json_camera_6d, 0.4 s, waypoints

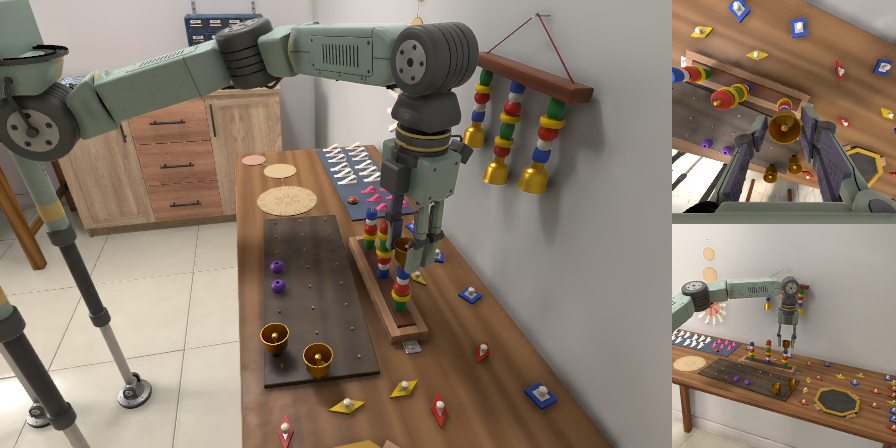R 99 31 554, -2 84 55, 54 47 -70, 42. Base. Camera 468, 1 -84 -54
{"arm": {"position": [0.099, 0.031, 0.554], "rotation": [0.842, -0.284, 0.460, 0.540, 0.469, -0.699], "gripper": 0.042}, "base": [0.000, 0.000, 0.000]}

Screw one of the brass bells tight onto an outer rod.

{"arm": {"position": [0.100, 0.031, 0.554], "rotation": [0.019, -0.544, 0.839, 1.000, 0.026, -0.006], "gripper": 0.042}, "base": [0.000, 0.000, -0.001]}
